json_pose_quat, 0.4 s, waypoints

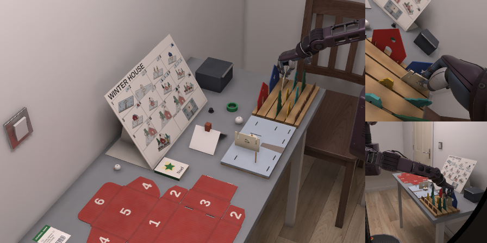R 577 -272 86, 6 2 -100, 95 29 7, 0, tips 12 32 104, 20 41 105, 6 44 105, -8 33 49, -18 33 44. Base. Camera -381 1155 1242, 57 -53 -63, -71 -71 -5
{"arm": {"position": [0.577, -0.272, 0.086], "rotation": [0.020, 0.594, 0.804, 0.027], "gripper": 0.000, "thumb": [0.012, 0.032, 0.104], "index": [0.020, 0.041, 0.105], "middle": [0.006, 0.044, 0.105], "ring": [-0.008, 0.033, 0.049], "little": [-0.018, 0.033, 0.044]}, "base": [0.000, 0.000, 0.000]}

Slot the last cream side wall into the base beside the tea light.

{"arm": {"position": [0.578, -0.272, 0.090], "rotation": [0.019, 0.594, 0.804, 0.026], "thumb": [0.014, 0.044, 0.100], "index": [0.019, 0.039, 0.104], "middle": [0.005, 0.040, 0.103], "ring": [-0.008, 0.034, 0.048], "little": [-0.018, 0.034, 0.043]}}
